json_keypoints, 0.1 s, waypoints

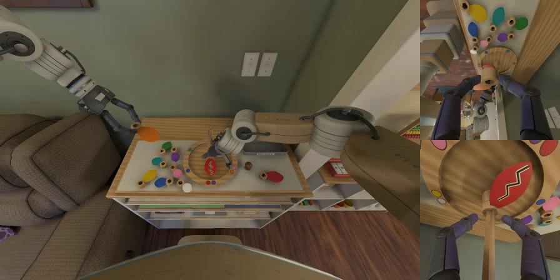R 482 -5 97, 42 26 -87, -52 85 0, 43, tips 0 -30 146, 0 29 147. L 445 257 306, 0 -50 -87, 100 0 0, 25, tips 0 21 145, 0 -21 146. Base. Head 0 49. Camera 95 2 634, 66 0 -75, 0 -100 0
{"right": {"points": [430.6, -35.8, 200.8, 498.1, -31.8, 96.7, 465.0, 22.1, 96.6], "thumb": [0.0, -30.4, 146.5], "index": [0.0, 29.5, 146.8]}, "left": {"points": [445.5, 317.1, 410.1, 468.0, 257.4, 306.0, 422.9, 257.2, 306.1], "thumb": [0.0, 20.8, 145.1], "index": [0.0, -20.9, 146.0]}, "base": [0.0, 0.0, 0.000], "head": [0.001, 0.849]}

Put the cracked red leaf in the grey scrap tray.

{"right": {"points": [436.1, -31.7, 179.2, 498.4, -19.1, 75.2, 476.0, 17.6, 75.1], "thumb": [0.0, -17.4, 146.5], "index": [0.0, 17.5, 146.8]}, "left": {"points": [445.6, 317.8, 410.0, 460.9, 258.1, 305.9, 430.1, 258.0, 306.0], "thumb": [0.0, 6.3, 140.0], "index": [0.0, 1.2, 137.3]}, "base": [0.0, -0.1, 0.000], "head": [0.016, 0.839]}
